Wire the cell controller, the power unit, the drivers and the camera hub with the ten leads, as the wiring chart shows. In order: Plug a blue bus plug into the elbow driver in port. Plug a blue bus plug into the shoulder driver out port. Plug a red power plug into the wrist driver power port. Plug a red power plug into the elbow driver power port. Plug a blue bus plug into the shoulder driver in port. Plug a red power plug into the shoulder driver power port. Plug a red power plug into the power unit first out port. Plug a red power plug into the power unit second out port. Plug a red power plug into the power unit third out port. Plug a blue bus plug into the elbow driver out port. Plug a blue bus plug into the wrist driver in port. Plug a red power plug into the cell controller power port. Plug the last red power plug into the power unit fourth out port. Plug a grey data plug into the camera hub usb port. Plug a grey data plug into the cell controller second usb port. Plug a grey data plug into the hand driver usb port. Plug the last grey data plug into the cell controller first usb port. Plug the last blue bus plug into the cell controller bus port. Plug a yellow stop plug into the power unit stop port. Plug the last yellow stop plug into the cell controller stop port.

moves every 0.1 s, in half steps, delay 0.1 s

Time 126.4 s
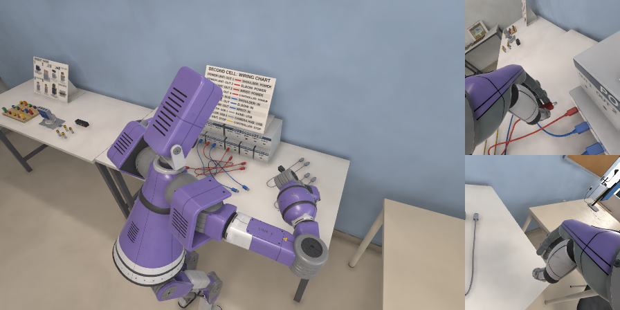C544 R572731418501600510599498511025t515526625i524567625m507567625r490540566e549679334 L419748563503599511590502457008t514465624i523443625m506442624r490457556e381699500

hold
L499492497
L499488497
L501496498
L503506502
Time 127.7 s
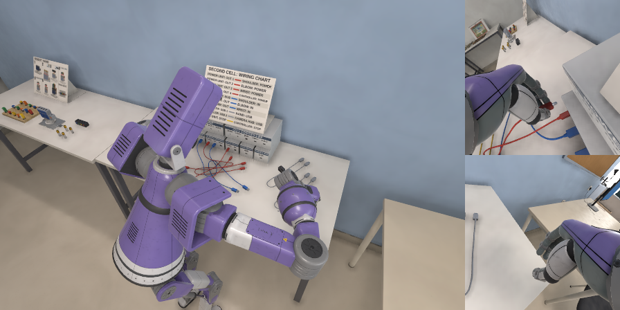C544 R572731417502600510599497510025t515526625i524567625m507567625r490540566e549679334 L423748571503599510592501460008t514465624i523443625m506442624r490457556e391701503

L516500533
L512500523
L508500518502500501500
L507500516
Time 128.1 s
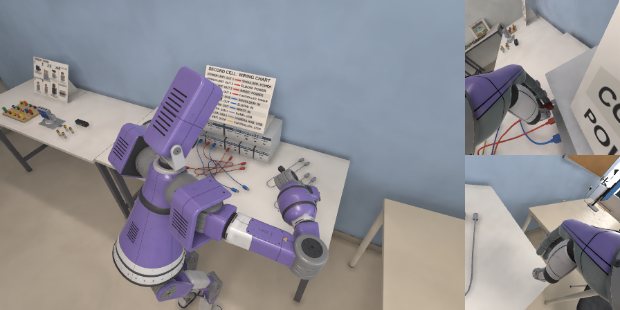C544 R572731417502600510599497510025t515526625i524567625m507567625r490540566e549679334 L426748576503599510592501461008t514465624i523443625m506442624r490457556e398701504

L506500510
hold
hold
hold
L504500500
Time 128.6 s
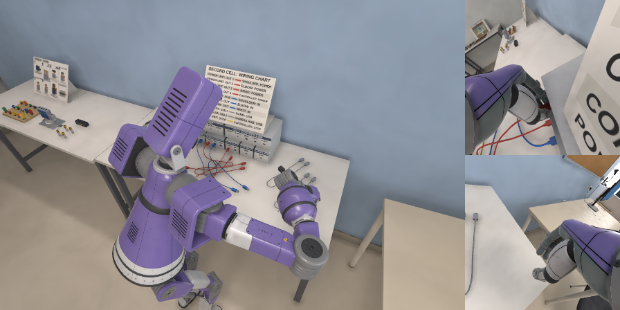C544 R572731417502600510599497510025t515526625i524567625m507567625r490540566e549679334 L426748577503599510592502461008t514465624i523443625m506441625r490457556e400701505

L507500500
L504496500
L501494503
L497498505
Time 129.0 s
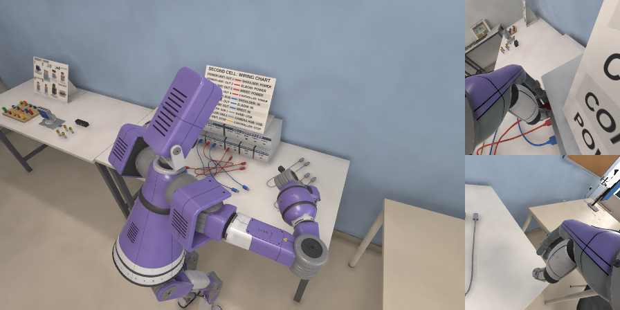C544 R572731417502600510599497510025t515526625i524567625m507567625r490540566e549679334 L427748577502599510592502461008t514465624i523443626m506442624r490457556e400701505

L494502506
L498506503
L502508501
L503502499
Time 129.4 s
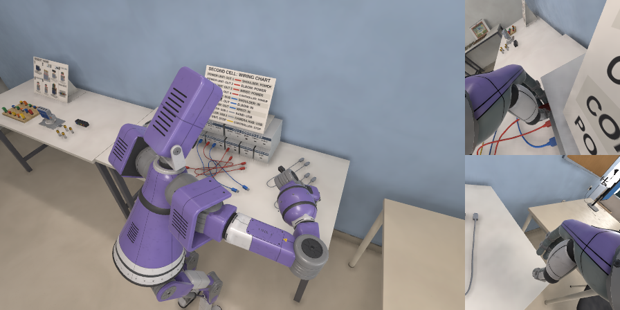C544 R572731417502600510599497510025t515526625i524567625m507567625r490540566e549679334 L426749578503599511592502461007t513465624i523443625m506441625r490457556e400701505

L503498499
hold
L502498501
hold
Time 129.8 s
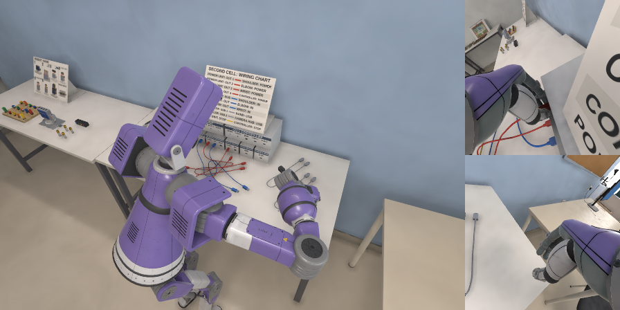C544 R572731417502600510599497510025t515526625i524567625m507567625r490540566e549679334 L426748578503599511592502461008t514465624i523443625m506441625r490457556e400701505

hold
hold
L503500502t504476490i498513495m500510496
Lt505470486i498516493m499513494
L506500506t506469485i497517492m499514493
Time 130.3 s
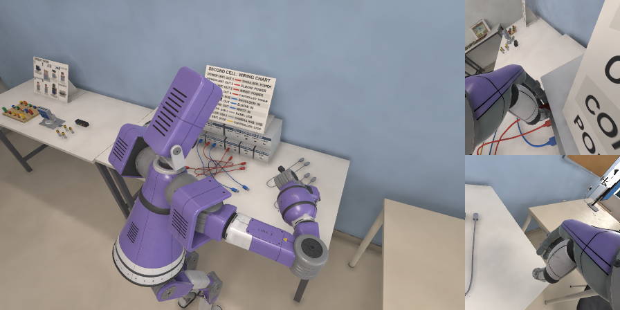C544 R572731417502600510599497510025t515526625i524567625m507567625r490540566e549679334 L426748578503599511592502461007t514464624i524443626m506441625r490457556e400701505

L508500510t506469485i497518492m499515492
L512498512
L513498510
L515500509
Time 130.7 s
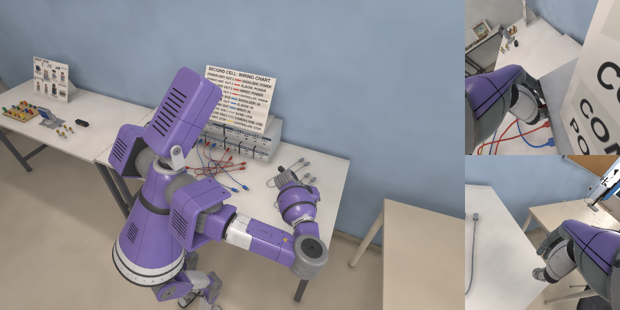C544 R571731417502600510599497511025t515526625i524567625m507567625r490540566e549679334 L427748579502599510592502462006t512464624i527444625m505441625r490457556e402700505

L517500510
L520500510
L523500509
L523500509
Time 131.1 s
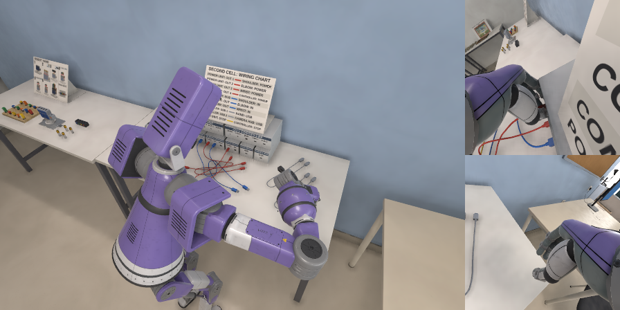C544 R571731417502600510599497511025t515526625i524567625m507567625r490540566e549679334 L427748579501599510593502463006t512463623i527444625m505440625r490457556e403700505

L524500507
hold
hold
hold
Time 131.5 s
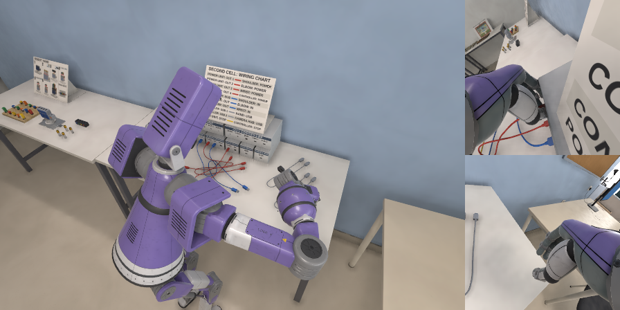C544 R571731417502600510599497511025t515526625i524567625m507567625r490540566e549679334 L427748579501599510593503463007t513463623i527443626m505441625r490457556e404700505

hold
L519496511
L518494513
L514492515
L509492517
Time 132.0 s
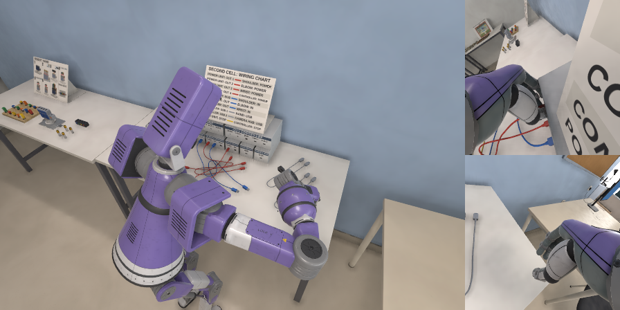C544 R571731417502600510599497510025t515526625i524567625m507567625r490540566e549679334 L427748579501600509593502463006t512463623i526443626m505441625r490457556e404700505

L507494520504504498500
L504498521
L504500521
L507504520
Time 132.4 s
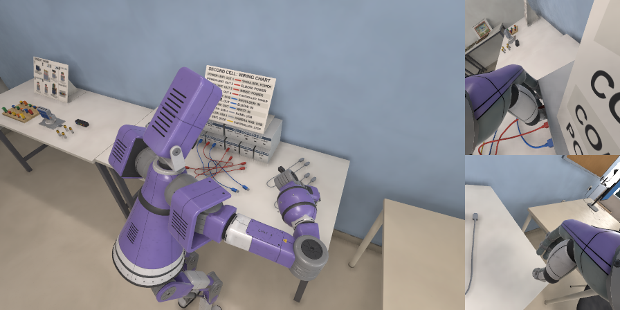C544 R572731417502599510599497510025t515526625i524567625m507567625r490540566e549679334 L426748579502600510593502463006t511466624i525446625m505442624r490457556e404700505

L510506518
L514508515
L520508514
L523508512
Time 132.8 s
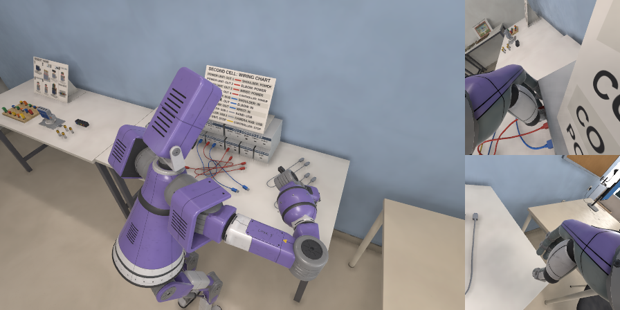C544 R571731417502599510599497510025t515526625i524567625m507567625r490540566e549679334 L426748579501599511593503463006t511466624i525447625m505443624r490457556e404700505

L527504509
L530502508
L523500512
L520500514
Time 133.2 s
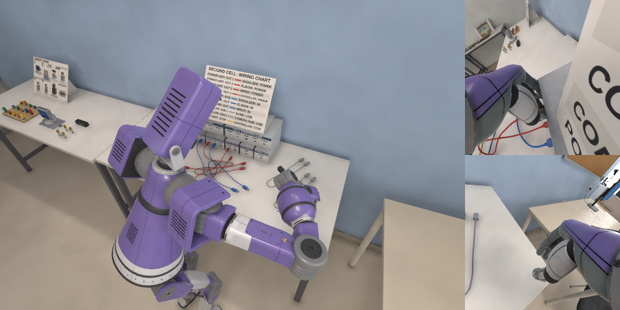C544 R571731417502600510599497511025t515526625i524567625m507567625r490540566e549679334 L427748579501599511593503464007t512465624i526444625m505442624r490457556e404701505

L517500515
hold
hold
L511500504
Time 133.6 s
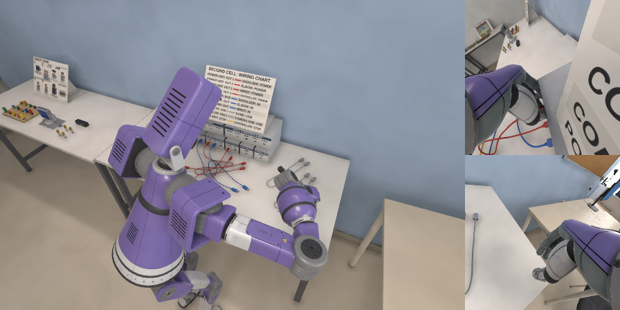C544 R571731417502599510599497510025t515526625i524567625m507567625r490540566e549679334 L427748579501599510593503464006t512465624i526445625m505442624r490457556e404700505

L502500497
L498502492e473496498
L497500489
L499500490
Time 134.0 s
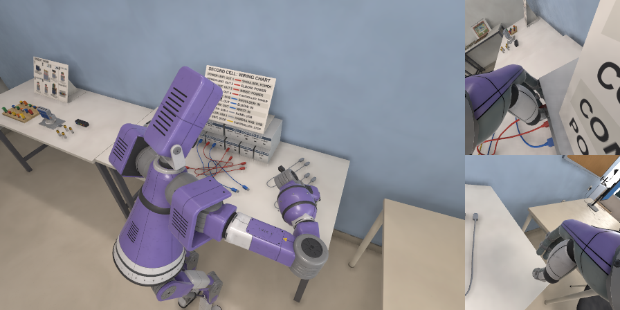C544 R572731418502600510599497510025t515526625i524567625m507567625r490540566e549679334 L427748578503599512592502462007t515465624i527444625m505442624r490457556e400700505

Lt504467485i493517493
hold
hold
L498498499500500500500
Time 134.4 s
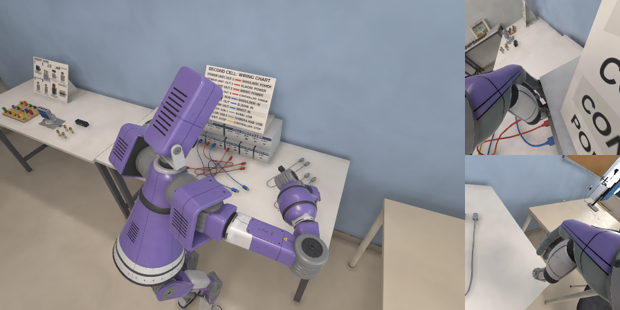C544 R572731418501600510599498510025t515526625i524567625m507567625r490540566e549679334 L427748578503599512592502461007t515464624i527443626m505442624r490457556e400700505

Lt502469485i493519492m500514493
hold
L498500496
L500500500500500500500
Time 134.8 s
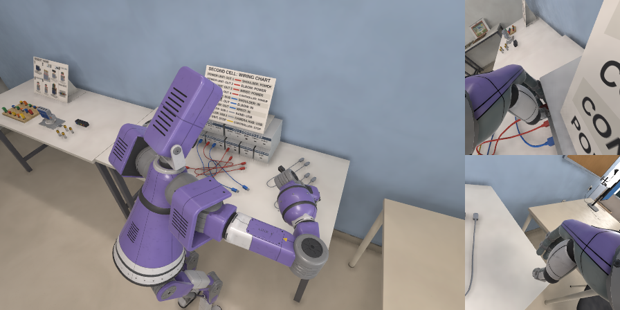C544 R572731418501600510599498510025t515526625i524567625m507567625r490540566e549679334 L427748578503599512592502462007t514464624i525443626m507442624r490457556e400700505

hold
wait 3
Lt501483494i497509497m499507497
Lt500501500i500501500m500501500
Li500499500m500499500
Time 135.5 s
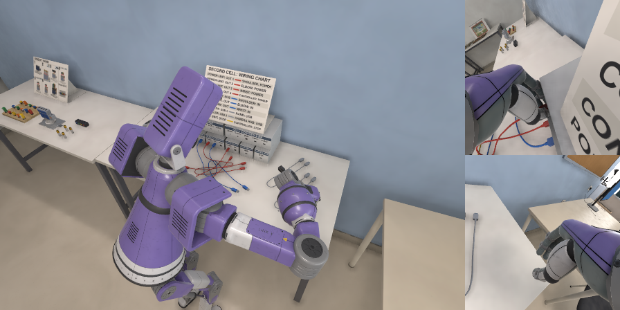C544 R572731417502600510599497510025t515526625i524567625m507567625r490540566e549679334 L427748578503599512592502462008t513465624i525442626m506441625r490457556e400700505

Lt500501500i500499500m500499500
Lt500501499i500498499m500498499
Lt500502500i500497500m500497500
Lt501504500i500494499m500495500r500501504
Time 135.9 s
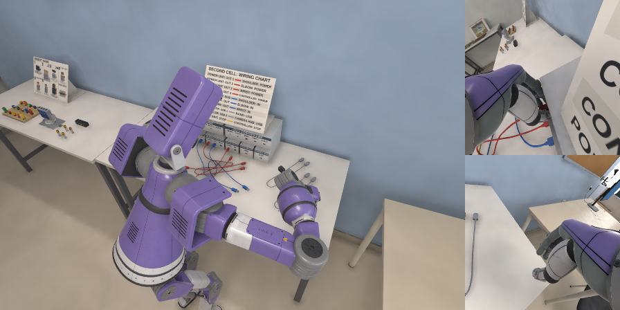C544 R572731417501600510599497510025t515526625i524567625m507567625r490540566e549679334 L427748578503599512592502462013t514468624i525440626m506439624r490457556e400700505

Lt501503501i499496500r500503506
L498500496t501501500m500499500r500502508
L493502491497500501500i499500500
L494504490r500500504
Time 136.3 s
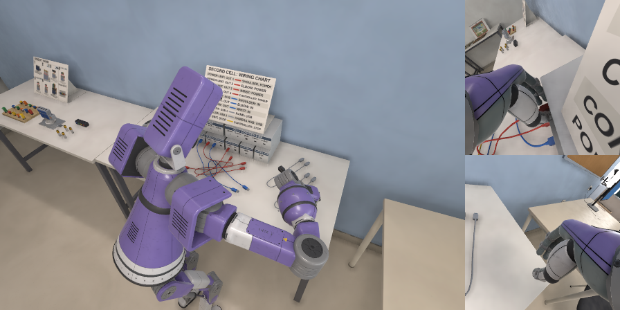C544 R572731417501600510599498510025t515526625i524567625m507567625r490540566e549679334 L426748577503599511592502462019t514470624i524436626m506436625r490460564e399700505

L499502495
hold
Lr500500501
hold
Lt500496501i500506500m500504501
hold
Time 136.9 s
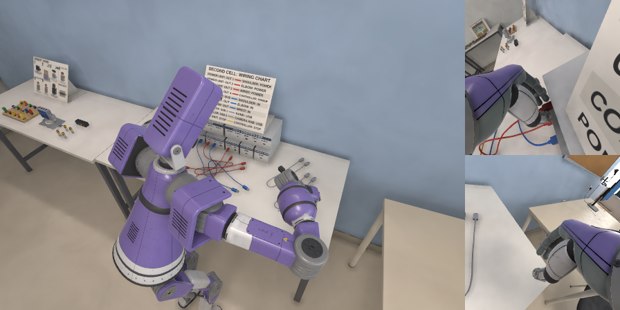C544 R572731417502600510599497510025t515526625i524567625m507567625r490540566e549679334 L426748577503599511592501461017t515469624i524437626m506437625r490460566e398701505

Lt500496500i500506500m500505500
hold
Lt501491497i499505498m500504498r500500499
Lt502483494i498508497m499506497r500500497
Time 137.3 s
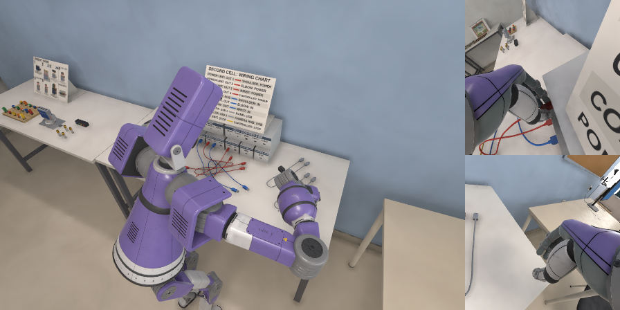C544 R572731417501600510599497510025t515526625i524567625m507567625r490540566e549679334 L426748577503599511592501462009t515466625i524442626m506442625r490460566e398701505

Lt503477491i498511495m499508495
Lt503479492m499508496r500500497
Lt503479492r500500497
hold
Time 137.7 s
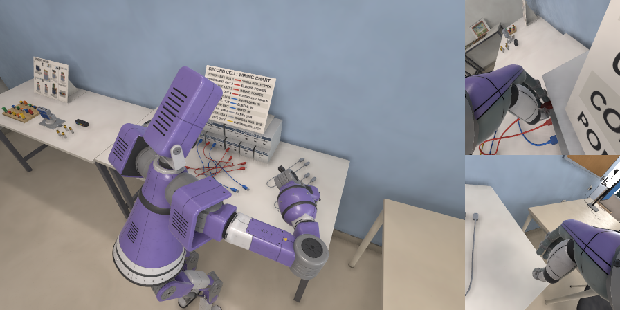C544 R572731417501600510599497510025t515526625i524567625m507567625r490540566e549679334 L426748577503599511592501462006t515464624i524442625m506443624r490460562e398701505

Lr500500497
Lr500499497
hold
Lt504471487i497515494m500512495r500499497
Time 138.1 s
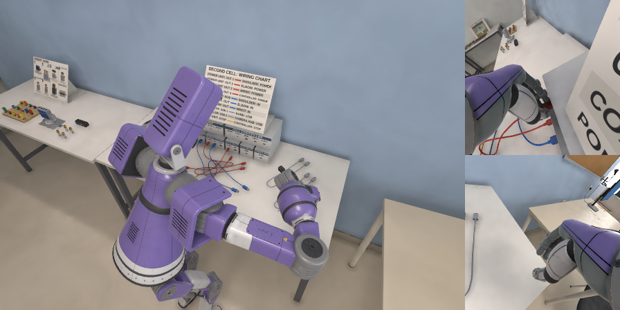C544 R572731417501600510599497510025t515526625i524567625m507567625r490540566e549679334 L426748577503599511592501462006t515464624i524442625m506443624r490459558e399701505

Lt504469485i496516493m500513494r500499498
L502500501i496517493
L506498506t504469485m499514493r500499499
L507498509t504475490i498514495m499510495r500499499
L510498511t504474489i498515495m498511495
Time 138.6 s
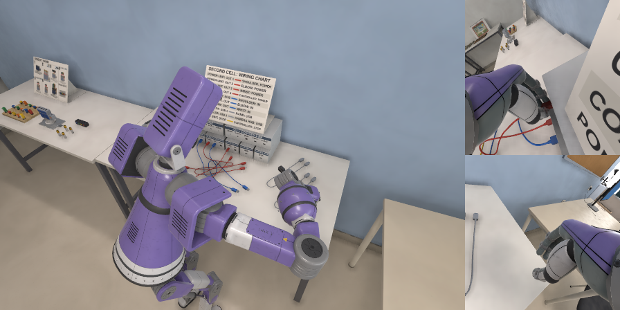C544 R572731417502600510599497511025t515526625i524567625m507567625r490540566e549679334 L426748577502599510592502462005t514463624i523442625m507443624r490457556e400700505

L512498512t505471487i497517494m498513494
L514498511t506468484i497518492m499515492
L514500508i496519492
L516498507
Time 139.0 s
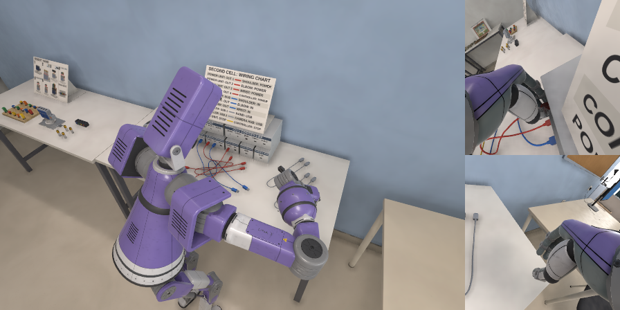C544 R571731417502600510599497511025t515526625i524567625m507567625r490540566e549679334 L426748577502600510593502462005t513462624i524442626m507442625r490457556e401700505

L520498510
L520498510
L518498509
hold
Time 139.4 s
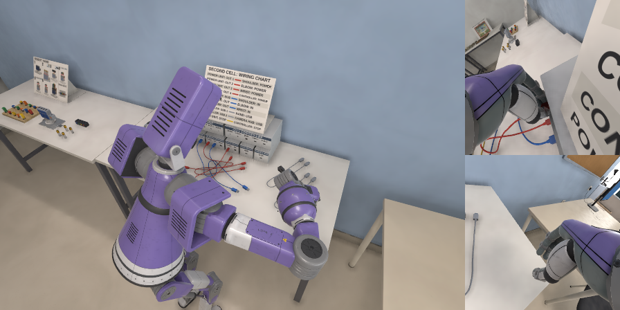C544 R571731417502600510599497511025t515526625i524567625m507567625r490540566e549679334 L427748577502600510593502463006t514462624i521441626m508442625r490457556e402701505

hold
L507498504
L496500500
L493500496
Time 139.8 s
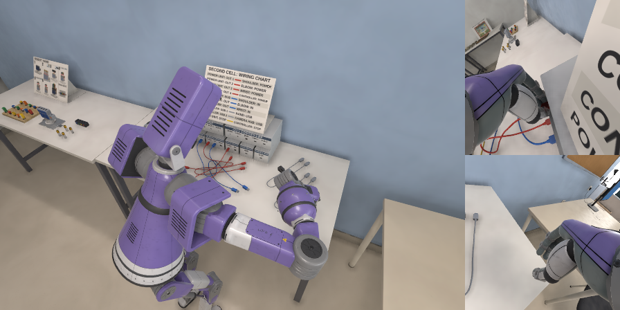C544 R572731417502600510599497510025t515526625i524567625m507567625r490540566e549679334 L427748577502599510593502462006t515462624i521441626m508442625r490457556e400701505

L494500494
Lt503471487i499518493m497514494
Lt501475489i500516494m497512495
Lt503472488i499517493m497513494
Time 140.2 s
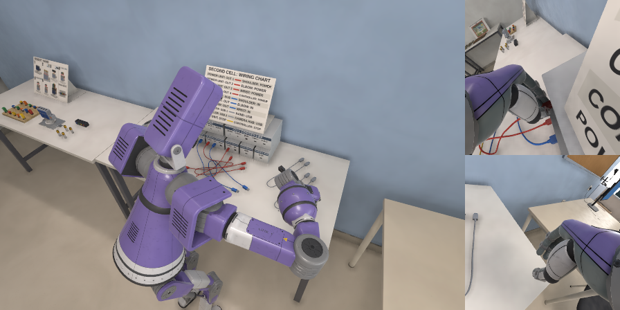C544 R572731417501600510599498510025t515526625i524567625m507567625r490540566e549679334 L426748577503599511592501461006t516463624i522441626m508443625r490457556e398701505

Lt503469485i497519492m498515492
L500500500500500500500t503467484i496520492
Lm499515492
hold
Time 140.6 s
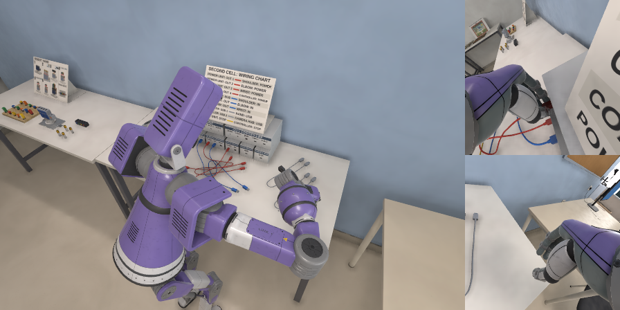C544 R572731417501600510599498510025t515526625i524567625m507567625r490540566e549679334 L426748577503599511592501461005t516463624i525442626m505443625r490457556e399701504

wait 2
Rt500501500i500501500 Lt503468484i494518492
Rt500506499i500499500m499498500r500500499 Lt501480491i496510495m501508495r500501503
Rt500501500i500501500m499500500r500501500 Lt500499498i498499498m502497499r500501505
Ri500499500r500500501 Lt499509500i499491499m502490500r500504508
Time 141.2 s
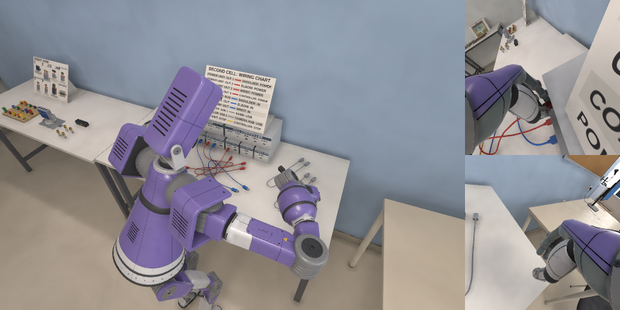C544 R572731417501600510599498510022t515529624i524567625m506566625r490540566e549679334 L426748577503599511592501461006t516463624i525442626m504443625r490458557e399701504

Rm501500500r500500501 Lt499511501i499491500m502489501r500502507
L498498499t499511501i499492500r500501505
Lt499505500i499497500m500497500
Lt500501500i499500500
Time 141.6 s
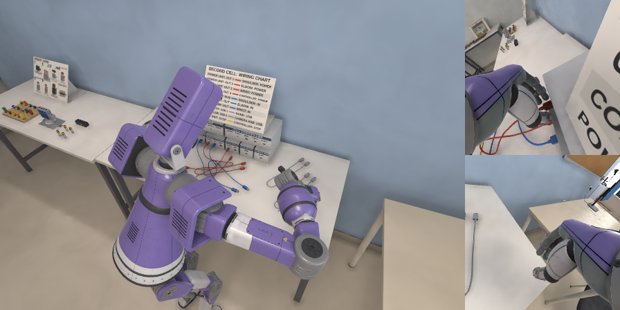C544 R572731417502600510599497510023t515528624i524566625m507566625r490540566e549679334 L426748576503599511592501461027t515474624i524432625m507432625r490460565e398701504

R500502500500496500500m499500500 L500496496500502500500t500499500i500501500m500501500r500500501
R496506502500488500500 L494480483499506502500
R493512503500478500500 L491464469499512502500t500499500
R489520503500470500500 L495458457500522500500
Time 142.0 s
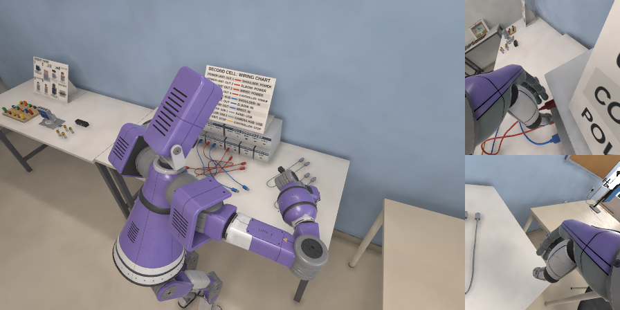C544 R571732418501600510599498517023t515528625i524566625m506566625r490540566e549679333 L425746574503599511591502459026t515474624i524433625m506433625r490460566e393700504

R485526505502466501500 L506458450500532500500
R482534508502464501500 L518460446498536499500
R482538508502466501500 L527468444497534501500
R480542509502466501500 L534474443497534501500
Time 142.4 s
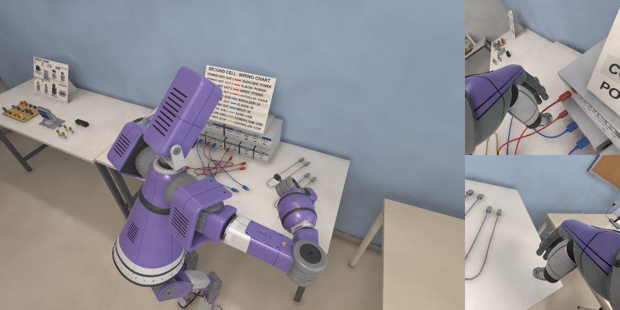C544 R568738419498600510591498541023t515528625i524566625m506566625r490540566e547680329 L428737563505599510579502439025t515473624i524433625m506433625r490460566e381696502

R479544508500466500500 L540478445498536499500
R477546507500466500500 L545480443498536499500
R479546508502466501500 L550484444499536502500e493490500
R480544509502466501500 L551488446499536502500
